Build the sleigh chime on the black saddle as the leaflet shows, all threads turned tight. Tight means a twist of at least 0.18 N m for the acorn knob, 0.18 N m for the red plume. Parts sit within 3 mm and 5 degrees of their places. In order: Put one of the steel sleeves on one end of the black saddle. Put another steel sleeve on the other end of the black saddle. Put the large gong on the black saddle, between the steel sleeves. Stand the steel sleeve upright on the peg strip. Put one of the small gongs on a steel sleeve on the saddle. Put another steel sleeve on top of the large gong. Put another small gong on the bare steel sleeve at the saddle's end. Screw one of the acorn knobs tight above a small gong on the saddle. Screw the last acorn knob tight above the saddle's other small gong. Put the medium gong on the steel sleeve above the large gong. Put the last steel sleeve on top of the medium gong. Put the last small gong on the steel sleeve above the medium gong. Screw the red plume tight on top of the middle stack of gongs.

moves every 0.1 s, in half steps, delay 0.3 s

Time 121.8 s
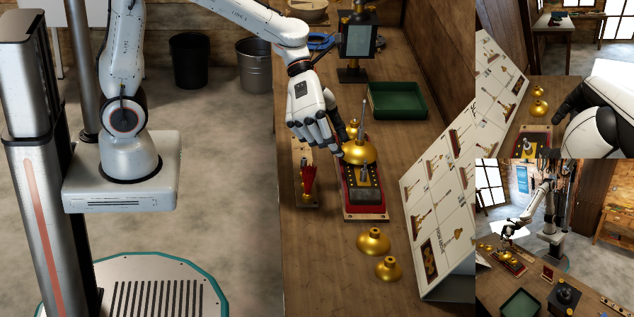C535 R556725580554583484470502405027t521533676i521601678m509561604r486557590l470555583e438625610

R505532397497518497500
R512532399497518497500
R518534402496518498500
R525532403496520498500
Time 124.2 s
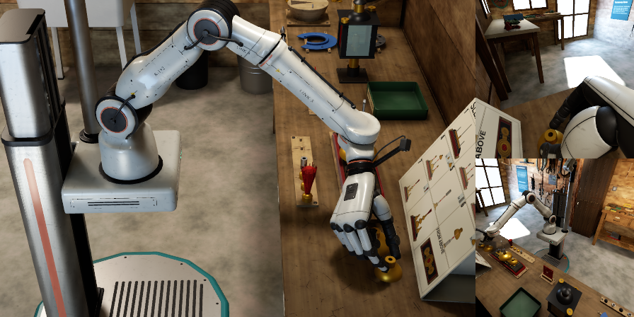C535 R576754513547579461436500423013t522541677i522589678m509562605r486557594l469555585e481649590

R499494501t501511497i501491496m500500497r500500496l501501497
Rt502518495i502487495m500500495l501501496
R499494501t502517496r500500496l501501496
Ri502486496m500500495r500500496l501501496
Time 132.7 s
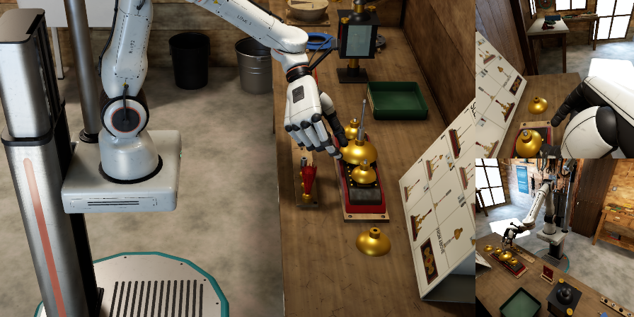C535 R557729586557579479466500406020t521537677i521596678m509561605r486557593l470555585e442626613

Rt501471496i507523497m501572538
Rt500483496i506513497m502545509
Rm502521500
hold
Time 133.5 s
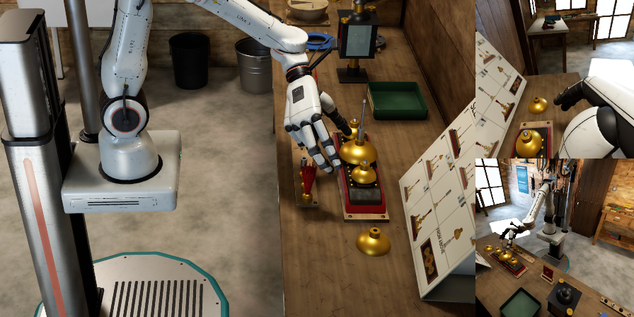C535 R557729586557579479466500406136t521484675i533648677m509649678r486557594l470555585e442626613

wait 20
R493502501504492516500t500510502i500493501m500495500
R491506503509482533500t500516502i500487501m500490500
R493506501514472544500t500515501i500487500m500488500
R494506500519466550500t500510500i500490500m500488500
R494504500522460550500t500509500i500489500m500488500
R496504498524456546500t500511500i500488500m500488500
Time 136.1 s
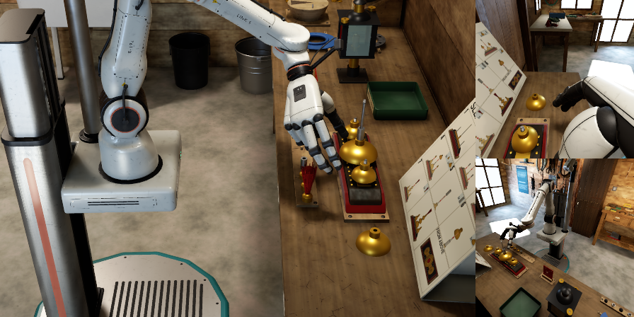C535 R555730586549586485472499404126t521494677i533640678m509644678r486557594l470555585e442626612

R496506498527452541500t500510500i500489500m500488500
R494508500527450535500t500509500i501489500m500488500
R492510500529446528500t500509500i500488500m500488500
R490510501529444522500t500508500i500488500m500488500
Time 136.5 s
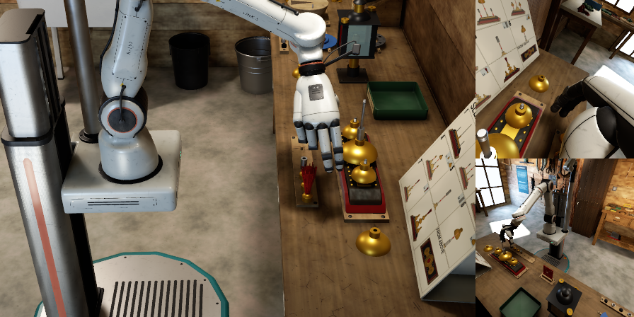C535 R553733588515598509499509400096t521509677i533624678m509627678r486557594l470555585e443627610

R489510502528442515500t500509500i500488500m500488500
R487512504529440508500t500509500i500495500m500488500
R484512506527438500500t500510500i500495500m500495500
R484512506524438494500t500500499
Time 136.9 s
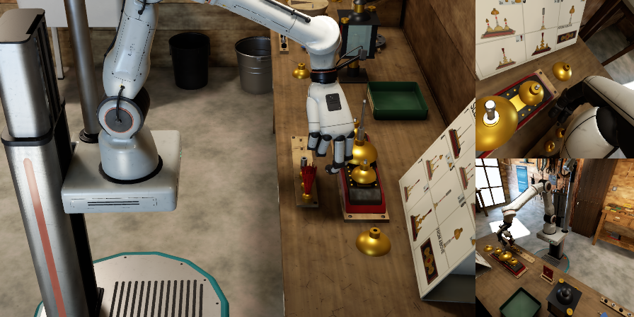C535 R550735589485594530532533411069t521520677i533609678m509611678r486557594l470555585e447628606

R481512509520440487500t500504499i500494499m500496499r500500498l500500498
R478512509516440479500t500503500i500499500m500498500r499500500l500501500
R477510510511442474500t500506499i500498499m500498499r500500499l500500499
R477510510507444469500t500501500i500502500m500501500r500500501l500500501
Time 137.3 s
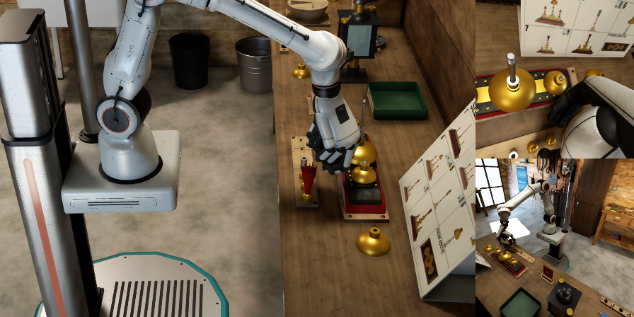C535 R547737591466587536565549443050t521530677i534601678m509602678r486557594l470555585e448628603

R477510513500446465500t499500500i500501500
R474510513493448460500t500499501
R475512515486452458500
R475514515480458461500
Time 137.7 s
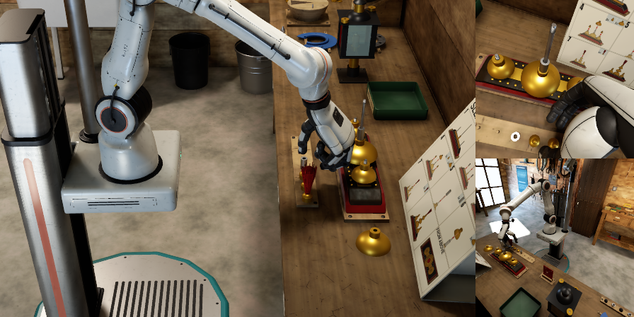C535 R543740593467590529590539483043t522534676i534598677m508599677r486557593l470555584e443627602

R478518515480466467500
R481522515480474472500
R488518508485484484500
R494506503495494494500
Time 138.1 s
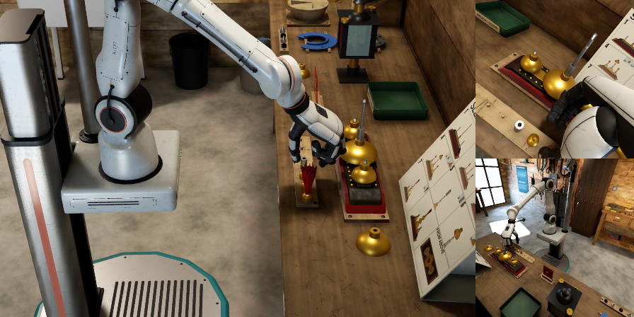C535 R540743595487599511598511516045t521533677i534599678m509600678r486557594l470556585e431625605

hold
hold
R497522508t500503499m500499500
R497542514t500506499i500496500m500496500
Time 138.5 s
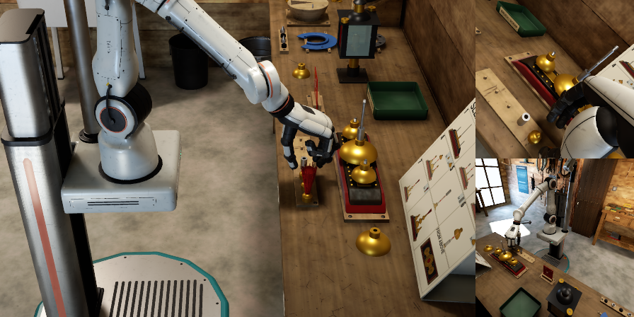C535 R538746596500600499596500528045t521533677i534599678m509600678r486557594l470556585e426624607

R495548515t500505500
R497538511i500496500m500496500
R495524507t500503500i500496500m500496500
R496514504t500504500i500496500m500496500
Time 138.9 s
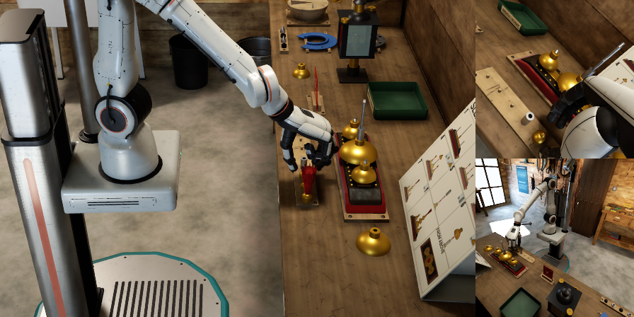C535 R538751598500600500596500528041t522536676i534598678m508598678r486557594l470556585e428624606

R499504501t500504500i500496500m500496500
Rt500504500i500496500m500496500
Rt499504500i500496500m500496500
Rt499504500i500496500m500496500
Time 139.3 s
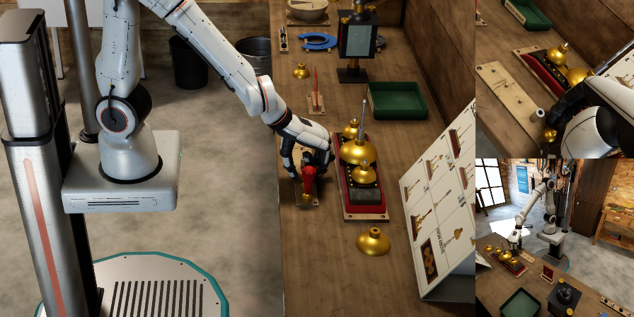C535 R537757600500600500596500528031t522540676i534592678m508593678r486557594l470556585e432625606

Rt500504500i500496500m501496500
Rt500499500i500499500m501500500
Rt501506498i499498499m500498499r500500499l501500499
Rt501514496i499495498m499495497r500500496l501500496
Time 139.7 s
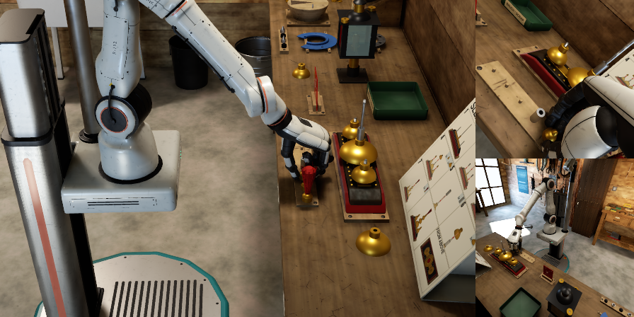C535 R537757600500600500596500528022t521545677i534588678m508588678r486557594l470556585e432625606

Rt502519494i499492497m499492496
Rr500500496l501501496
R500496500m500492497r500500496l501501496
R500480500t501516495r500501496
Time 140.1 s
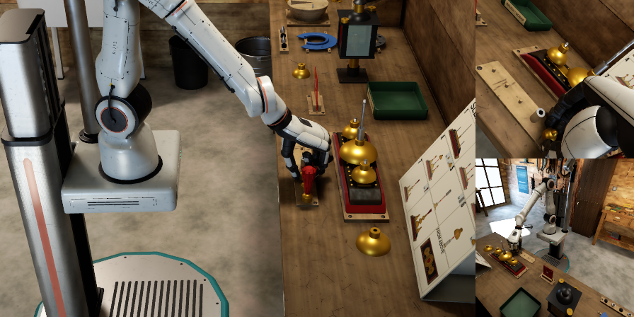C535 R537757600500600500596500528019t522547676i533587678m509587678r486557592l470556583e432625606

R501462501500496500500i498492498r500501496l500501497
R507446510500476500500r500501496l500501497
R512440519500456500500
R520442528500442500500r499501497l500501497
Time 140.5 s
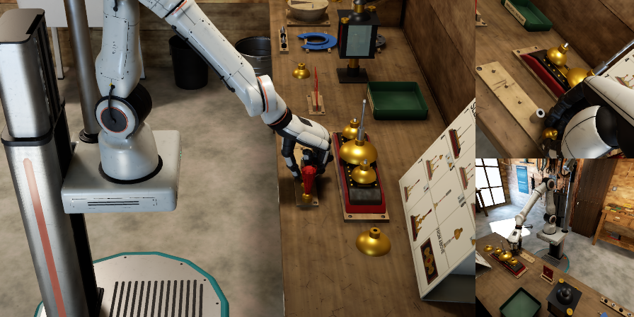C535 R537756600500600500596500528017t522548676i534586677m509587677r486557586l470557578e431624606

R526450534500436503500
R531454542500434503500r499502498l500501498
R536452548501434501500
R542452554503432503500
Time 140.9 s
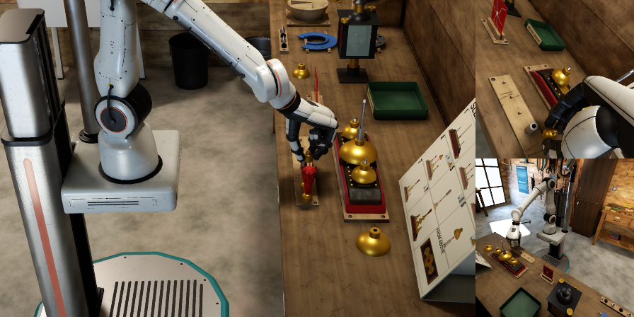C535 R540744604501600499584500554017t521548676i533586678m509587677r486558582l470558574e431624606

R546454556503432503500r500502499
R547458554503434503500
R550462554503434500500
R552470550501436501500
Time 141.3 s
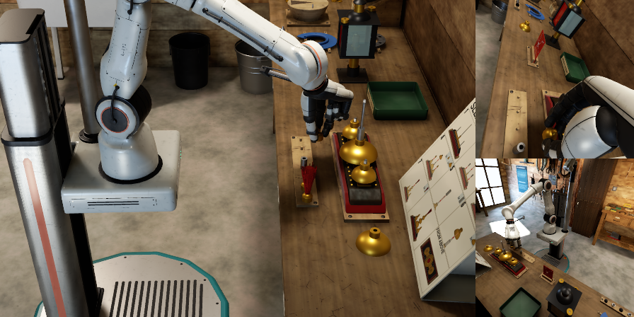C535 R548733613500600498548502588017t521548676i533586678m509587677r486560580l469559573e444627603

R558476547503436503500
R564488542503444503500
R567498534501456501500
R556504525500472500500
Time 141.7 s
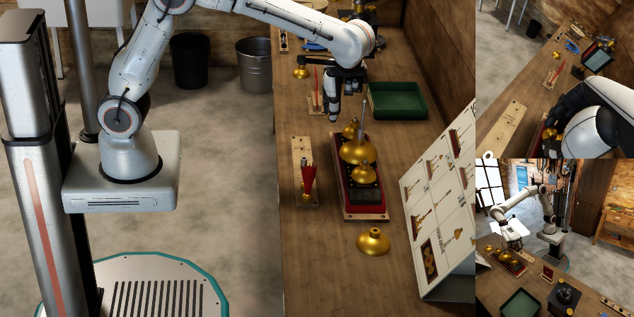C535 R558725625500600498501502600017t521548676i533586678m509587677r486561580l469559572e464634603

R539506516
R518504508501498499500
R506500503
R500500500
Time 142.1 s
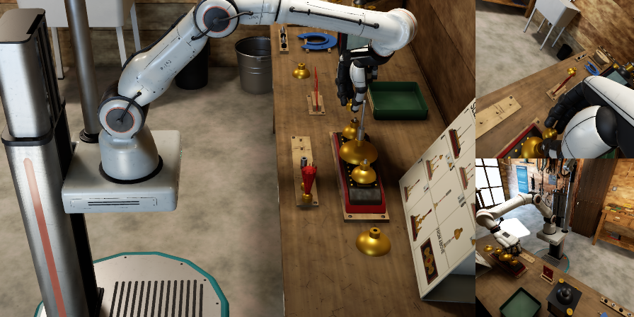C535 R572724632500600498468501595017t521548676i533586678m509587677r486561580l469559572e485650606

R499500499500500500500
R499498499
hold
hold
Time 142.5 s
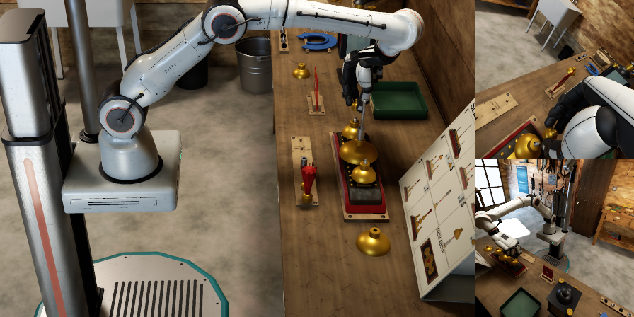C535 R575725633500600499467501594017t521548676i533586678m509587677r486561580l469559572e488653606

R498502489
R495508477497500503500
R495512477
R498514489500500503500
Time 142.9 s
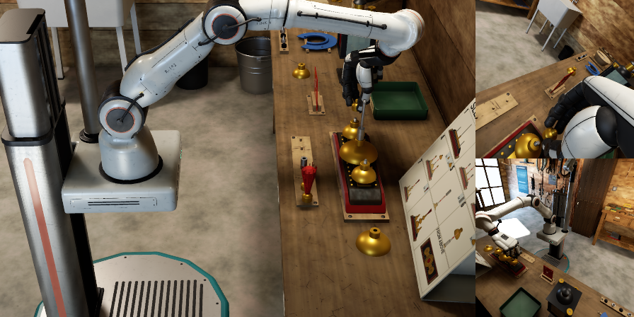C535 R575725633500600499467501594017t521548676i533586678m509587677r486561580l469559572e488653606

R497512494
R499508499
R497506500
R497506500
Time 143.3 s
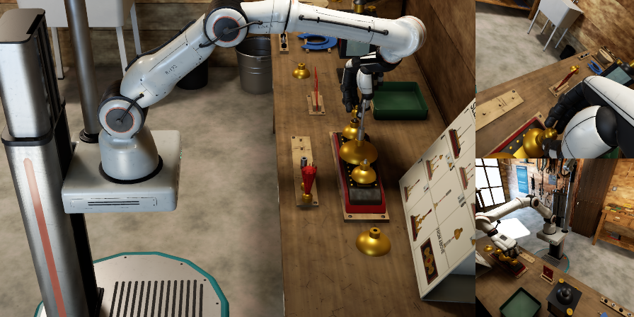C535 R574728629498600498467501594017t521548676i533586678m509587677r486561580l469559572e489654605

R497508500
R497510500
R497508500
hold
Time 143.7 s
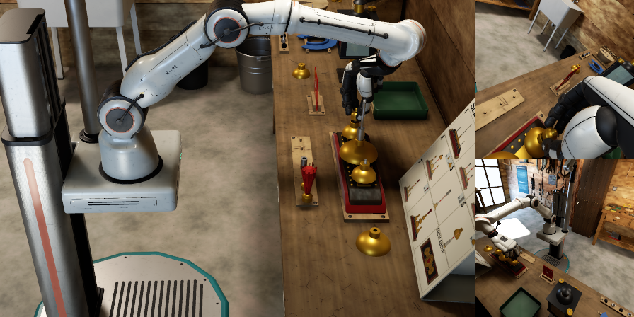C535 R574730629497600498467501594017t521548676i533586678m509587677r486561580l469559572e489654605

hold
R500500500500510500500
R500500500500524500500
R499500499499550499500
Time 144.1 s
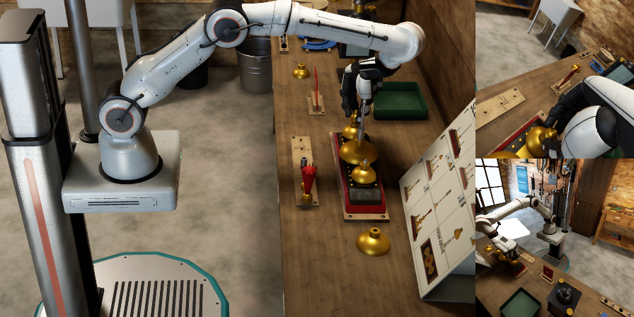C535 R574731629498600498467501594017t521548676i533586678m509587677r486561580l469559572e489654605

R499500499500574497500
R497500497500586497500
R497498497502590496500
R497498497502588496500
